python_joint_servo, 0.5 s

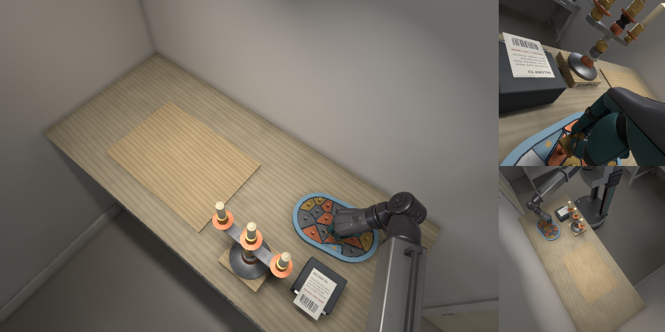R joints -24 87 270 35 -99 -109, 645 378 94, 0 1 -100, -71 71 0, 5, tips 15 36 122, 24 54 121, 6 59 124, -8 30 72, -17 31 64. Torso joints 695. Base. Camera 272 391 971, 34 35 -87, 72 -69 1
arm.servo_j([-0.420, 1.516, 0.270, 0.616, -1.735, -1.904])
arm.gripper.move(0.005)
arm.move_thumb(0.015, 0.036, 0.122)
arm.move_index(0.024, 0.054, 0.121)
arm.move_middle(0.006, 0.059, 0.124)
arm.move_ring(-0.008, 0.030, 0.072)
arm.move_little(-0.017, 0.031, 0.064)
torso.move(0.695)
base.move(0.000, 0.000, 0.000)

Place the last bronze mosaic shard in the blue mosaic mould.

arm.servo_j([-0.414, 1.477, 0.274, 0.574, -1.789, -2.045])
arm.gripper.move(0.000)
arm.move_thumb(0.015, 0.041, 0.121)
arm.move_index(0.023, 0.054, 0.121)
arm.move_middle(0.006, 0.056, 0.122)
arm.move_ring(-0.009, 0.030, 0.072)
arm.move_little(-0.017, 0.031, 0.066)
